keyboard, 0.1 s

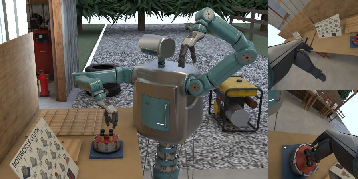R -122 643 1556, 0 100 0, 74 0 -68, 14, tips 16 26 124, 15 67 126, 6 43 74. L 238 280 1400, 0 100 0, 63 0 78, 96, tips 15 12 123, 21 -106 124, 4 -106 125. Base. Camera 776, 0 28 96, 100 0 0

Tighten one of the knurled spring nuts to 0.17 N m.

-
